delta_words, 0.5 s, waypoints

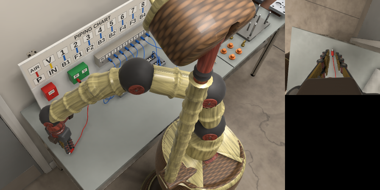R -319 1199 528, 1 100 0, -89 1 46, 22. Base. Camera 1287, 2 83 56, 100 -2 0

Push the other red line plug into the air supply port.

R down 24 tipleft 1
